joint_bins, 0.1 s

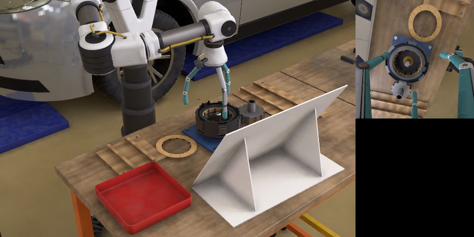R joints 79 36 -79 103 -99 97 88, 469 -70 110, 0 0 -100, -92 38 0, 158, tips 0 -86 200, 74 43 199, -74 42 200. Torso joints 400. Base. Camera 1372 -1108 906, -61 59 -53, 71 71 -3

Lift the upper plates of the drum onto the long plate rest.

127 128 129 125 126 126 138 232 128 128 128 128 128 128 128 128 128 128 128 128 128
